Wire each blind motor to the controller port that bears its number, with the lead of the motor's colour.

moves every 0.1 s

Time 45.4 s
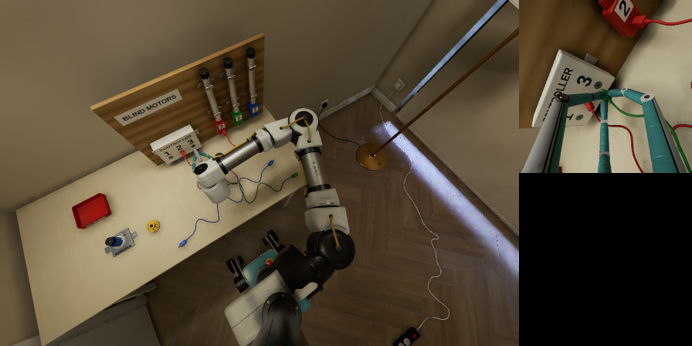C568 R431707356456553573528585455008t500494698i511506700m488504699e535648350

hold
hold
R497500503502501501500t500515494i478487490m523490490
R494501508503501502500t500517493i475486488m525489489
R493502510m526489489
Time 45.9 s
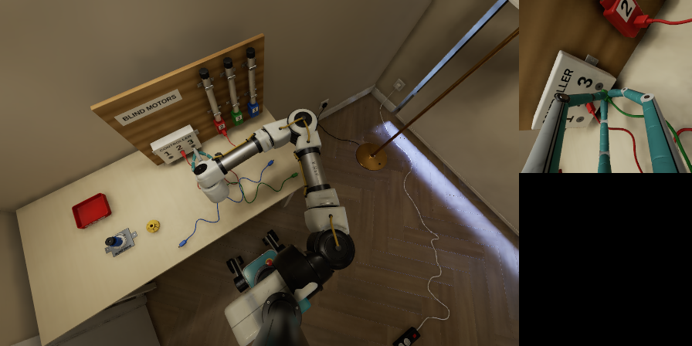C568 R429708358456551574526586456007t500495698i510506699m488503699e535648350

R493501509502500501500i475485488
R495499506
R496498505
R496498506
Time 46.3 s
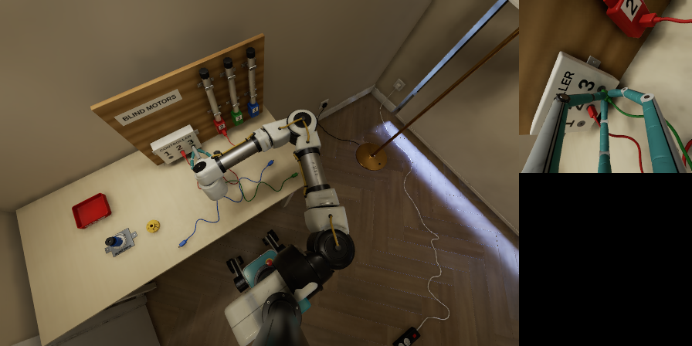C568 R428708360456550574526587457006t500495698i511506699m488504699e535649350

R496498506
R496498506
R496498506
R497498506
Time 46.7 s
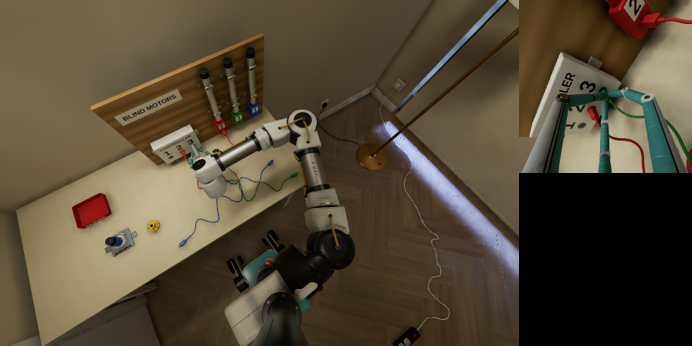C568 R427708362456550574526586457006t500497697i510507699m489505699e534649351

hold
Rt500513495i474484488
hold
hold
R497498505e501497500
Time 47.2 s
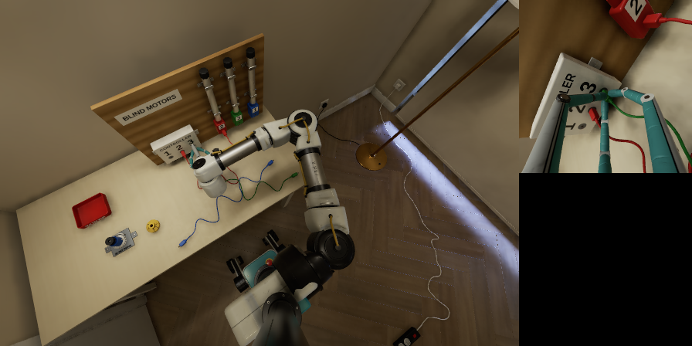C568 R426708363456550574526586457006t500496697i510506699m489505699e535649351

R497497506
R496497507
R497498506
Ri474485488
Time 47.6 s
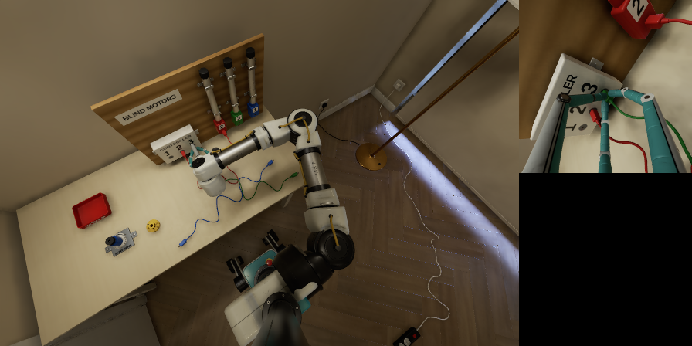C568 R426707364456551574526586457005t500497697i510507699m489505699e534648351

hold
hold
R498499506t500511496i474486488m526486488
R497499507
hold
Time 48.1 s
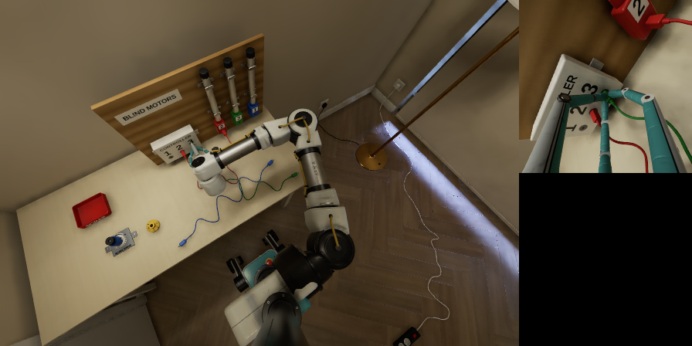C568 R426707364455551574526586457005t500499697i510508699m488506699e535648351

hold
hold
R500501501t500504498i487492495m514493495
R502502496t500499500i500500501m500500501
R502502495i501501500m499501500
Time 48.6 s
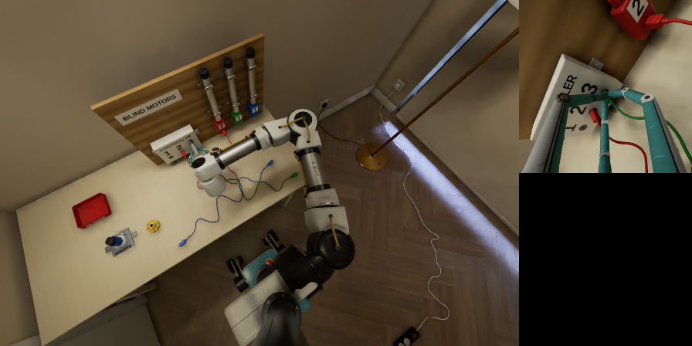C568 R426707363456550574526587457008t500497697i511507700m487505700e535648351

R502501495t500499500i501502500
R503500493t500499499i501502499m499502499
R506497489t500499500i502502500m499502500
R509487483t500488501i507504500m493506500
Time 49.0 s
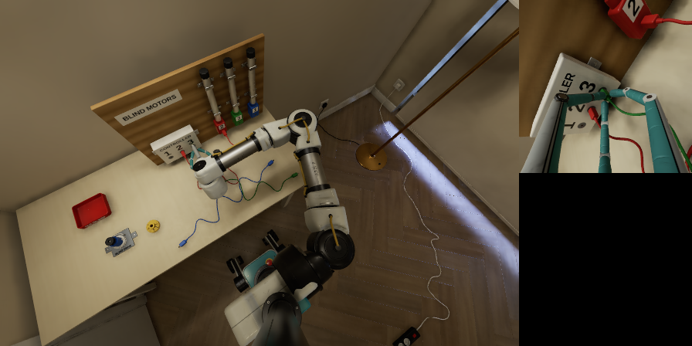C568 R428707361456550574526587457013t500494697i513509700m485507699e535649350

R512478476500498500500t500478502i511505500m489508500
R514473463500491500500t500476502i514507500m486509500e515483501
R514476450500481499500t500484501i511505500e526482501
R511485444500473498500i506503500m496503500e536486502
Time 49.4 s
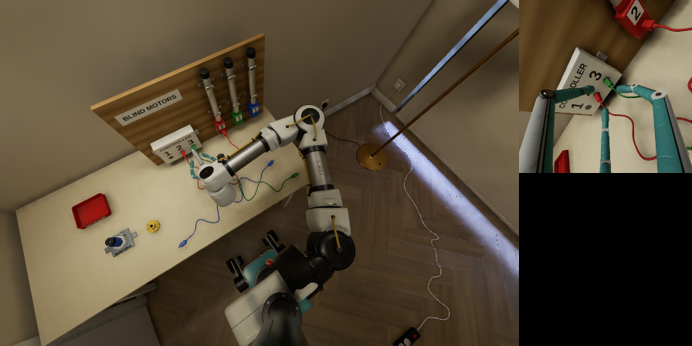C568 R432699347446550568532586461053t500468699i528517700m471516699e539644350

R506495443500468498500e541492501
R503502445499467498500e542497500
R501504447499466498500e543498499
R501505448499465498500e543498497
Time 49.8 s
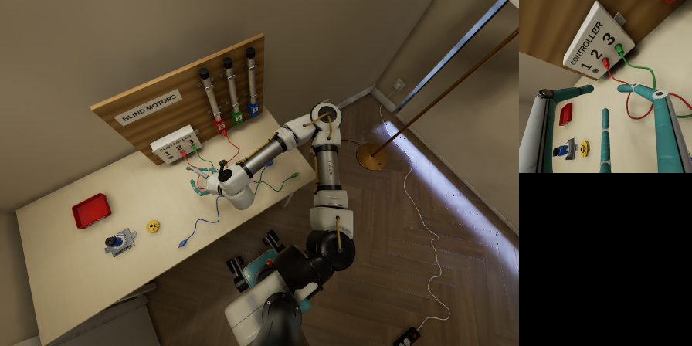C568 R431700327426552543546585476054t500467699i529517700m471517699e551641350

R500505448499465498500e538497496
R499505448500465499500e532494496
R498505448499465498500e523489496
R498506448499465498500e514482496
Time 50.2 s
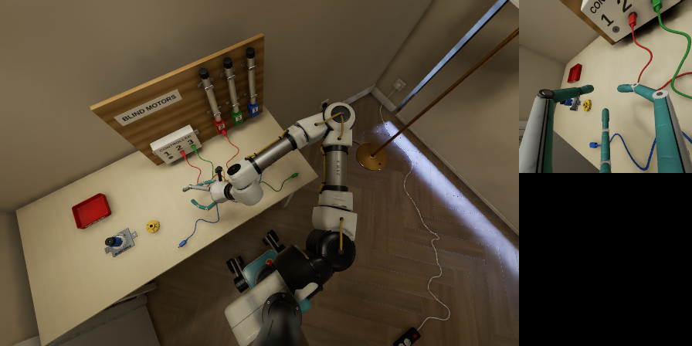C568 R430702307417555510554584497054t500467699i529517700m471517699e560639349

R497505449499465498500e500471494
R496505448499465498500e485454493
R495505447499465498500e462428484
R493504454499469499500e436401466
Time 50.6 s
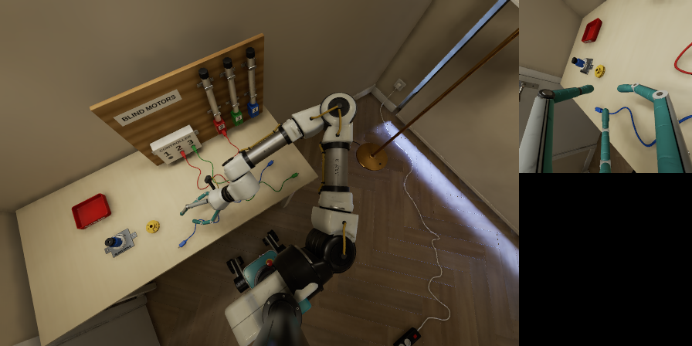C568 R430705289420557479554582516054t500467699i529517700m471517699e556626347

R493503463500474500500e423396452
R495507466500477499500e422414449
R495517466500478498500
R493527466499480498500
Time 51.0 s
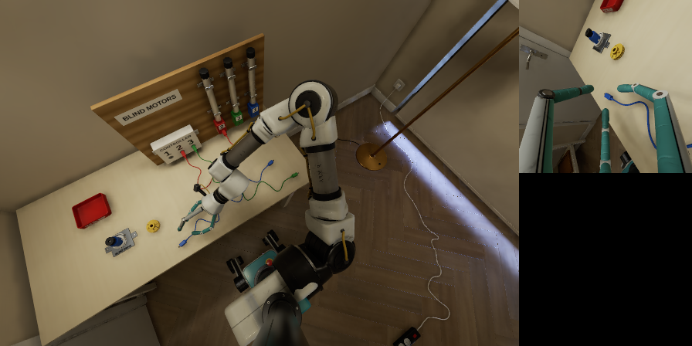C568 R428708275432557454547582533054t500467699i529517700m471517699e531598333

R493532473499486499500e458519501
R494529483e479532514
R497518492e496527516
R499508497e500515509
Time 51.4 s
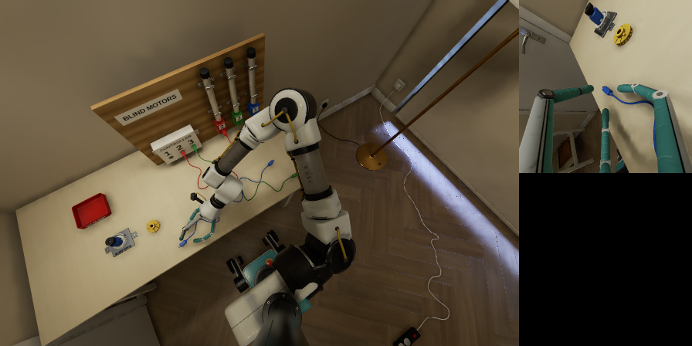C568 R427717269436557448544582536054t500467699i529517700m471517699e521605334

hold
hold
hold
hold
R495502494t500502500i497498500m502499500
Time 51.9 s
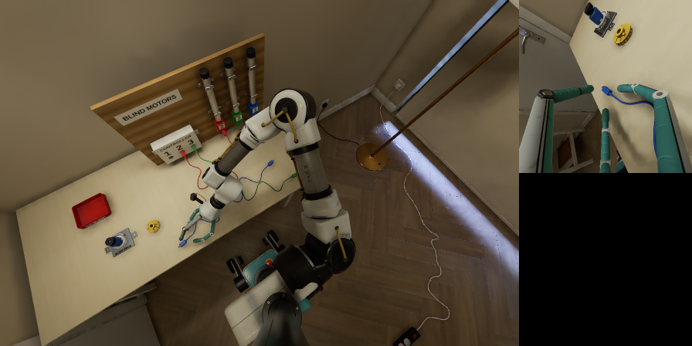C568 R427718269436557448544582536054t500467699i529517700m471517699e521607335

R490504490t500505500i495497500m504498500
R486506486m504498500
R485506485501500500500t500505500i495497500m504497500
R488507487t500505500i495497500m504497500
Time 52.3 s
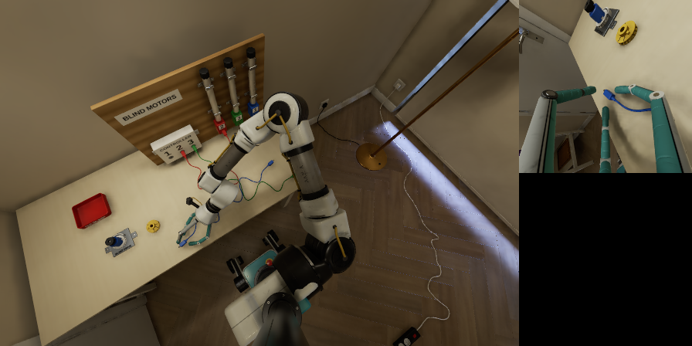C568 R422720265437557448544582536042t500473699i523513700m476514699e517610336

R491508489i495497500m504498500
R494509493t500505500i495497500m504498500
R496509495t500504500i495497500m504498500
R498508498500500500500t500504500i495497500m504498500
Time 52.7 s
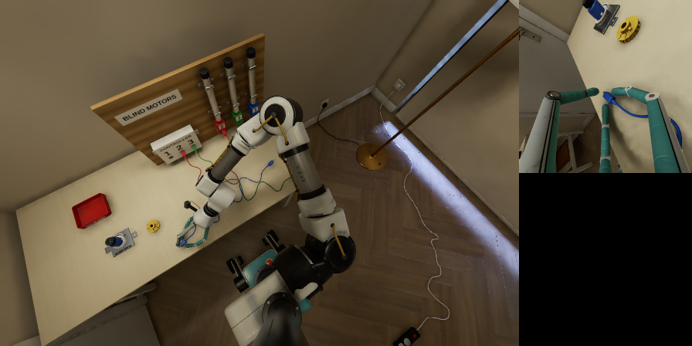C568 R420723263436557448544582537029t500479699i516510700m481511699e514616338

R499507499t500504500i495497500m504498500
R500505499t500504500i495497500m504498500
R500504498t500504500i495497500m504498500
Rt500504500i495497500m504499500
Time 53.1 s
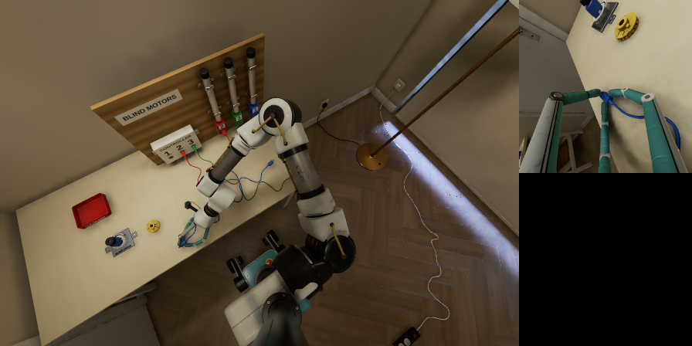C568 R420725263437557448544582536017t500484699i511506700m485507699e514618338

Rt500504501i499500500m504499501
Rt500504500m500503500
Rt500505500
Rt500506500m499503500
